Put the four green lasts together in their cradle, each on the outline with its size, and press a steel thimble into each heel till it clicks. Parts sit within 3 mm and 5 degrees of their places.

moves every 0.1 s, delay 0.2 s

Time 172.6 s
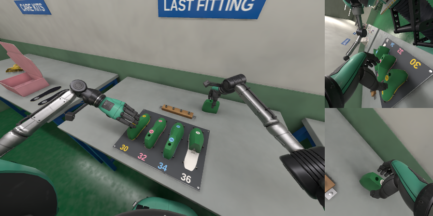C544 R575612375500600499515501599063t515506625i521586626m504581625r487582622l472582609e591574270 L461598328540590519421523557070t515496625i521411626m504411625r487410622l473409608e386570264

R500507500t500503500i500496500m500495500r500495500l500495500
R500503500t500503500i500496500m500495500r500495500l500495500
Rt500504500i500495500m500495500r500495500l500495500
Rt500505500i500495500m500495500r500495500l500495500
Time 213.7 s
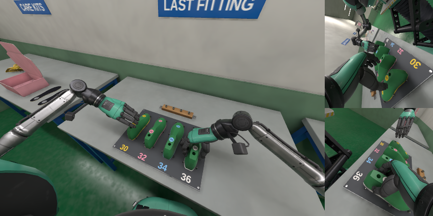C544 R530613296490596474406500535038t516518624i522571626m504571625r488570622l472588610e609582238 L461598328540590519421523557070t515496625i521411626m504411625r487410622l473409608e386570264

R500503500
hold
hold
Li500499500
Lt500503500i500495500m500497500r500507499l500501501
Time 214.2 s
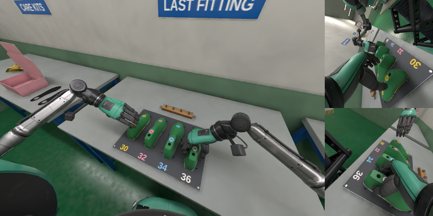C544 R530614296490596474406500535038t516518624i522571626m504571625r488570622l472588610e608582238 L461598328540590519421523557070t515496625i521411626m504411625r488410622l473409608e386570264

Lt500509500i501489500m501491500r500529490l502517502
Lt500514499i502489500m502486500r502547467l506545491
Lt500512498i502489499m502486500r503539452l507552465
Lr502518459l503531452
Lt500503499r501503477l501508464
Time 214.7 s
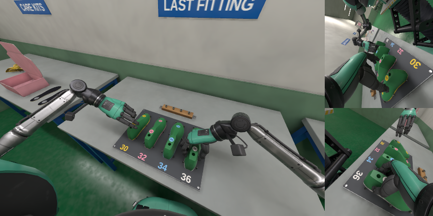C544 R530614296490596474406500535038t516518624i522571626m504571625r488570622l472588610e608582238 L461598328540590519421523557094t515508624i523399626m505400626r488451600l476442606e386570264

Ll499497485
Ll500499496
Lr500500498l500499497
Ll501500498
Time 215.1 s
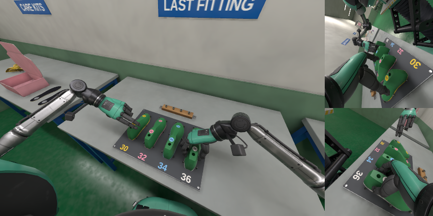C544 R530614296490596474406500535038t516518624i522571626m504571625r488570622l472588610e608582238 L461598328540590519421523557096t515512623i523396625m506394625r490460567l478461562e386570264

Rt499530492i498483495m501491497
hold
hold
R500499500
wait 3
Rt500527493i500485496m500492498 L507500505499497501500t500495501i500501500m500501500
R500500500t500513498i500493499m500496499r500498499 L515499511498493503500t500488502i500506501m500507500
